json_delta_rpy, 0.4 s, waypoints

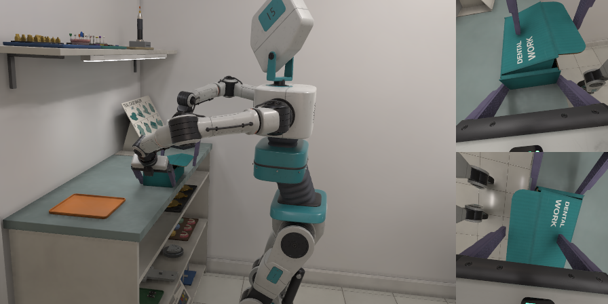R 477 -42 85, 9 8 -99, 99 13 10, 128. L 518 81 24, 9 -69 -72, -99 -12 -1, 120. Base. Camera -103 1579 547, 21 -95 -24, -97 -23 4

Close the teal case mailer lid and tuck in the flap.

{"right": {"position": {"x": 20.8, "y": 2.1, "z": 2.0}, "rotation": {"roll": 0.0, "pitch": 0.5, "yaw": 0.0}}, "left": {"position": {"x": -0.1, "y": 0.0, "z": 0.0}, "rotation": {"roll": 0.2, "pitch": 0.1, "yaw": -0.1}, "grip": 0.86}, "base": {"forward": 0.0, "left": -0.1, "turn_left": 0.0}}
